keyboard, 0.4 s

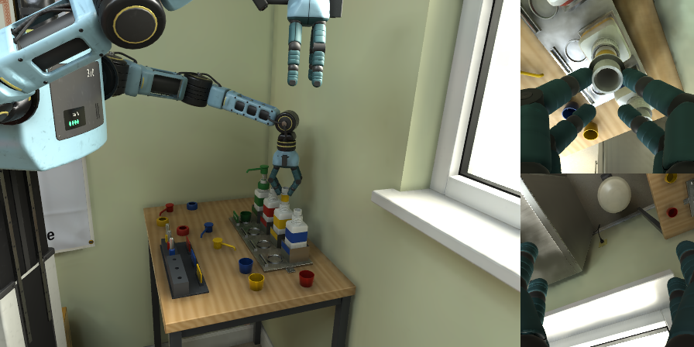R 74 40 670, 0 100 0, 7 0 100, 112, tips 19 -66 131, 19 66 131, -19 66 131, -19 -66 131. L 96 433 1179, 2 100 -3, 98 -3 -18, 21, tips 19 18 131, 19 -19 131, -19 -18 131, -19 18 131. Base. Camera 642, 1 31 95, 100 -4 0

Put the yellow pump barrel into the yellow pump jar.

L> a1 f25 s1 x15
